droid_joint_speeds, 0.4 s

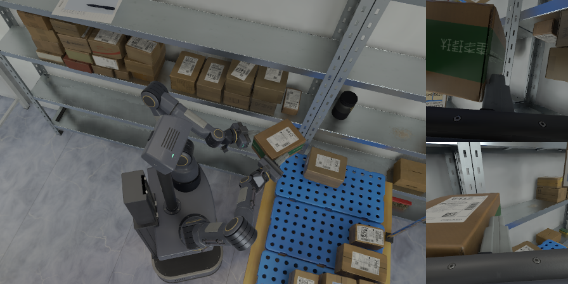R joints -4 25 34 125 12 -51 142, 508 35 1241, 88 47 4, 47 -88 1, 0. L joints -14 -14 23 134 89 -47 -79, 412 169 1247, 93 14 -35, -17 98 -6, 0. Torso joints 573. Base. Camera 25 -559 2583, 12 47 -87, 98 -20 2

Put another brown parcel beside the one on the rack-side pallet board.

[0.00, 0.00, 0.00, 0.00, 0.00, 0.00, 0.00, 1.00, 0.00, -0.01, 0.00, 0.00, 0.01, 0.00, 0.00, 0.99, 0.000, 0.035, -0.026, -0.111]
